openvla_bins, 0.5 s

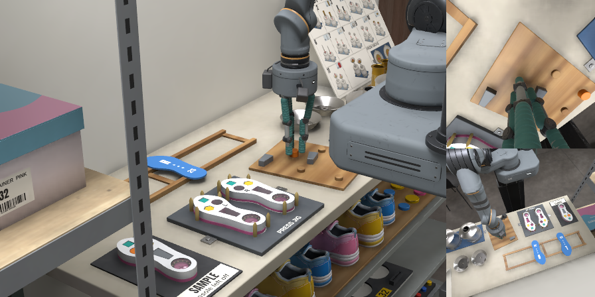R 164 -4 1724, 3 91 40, 66 -32 68, 21. Camera 740, -2 -91 -41

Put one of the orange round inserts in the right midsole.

97 120 74 127 116 123 33
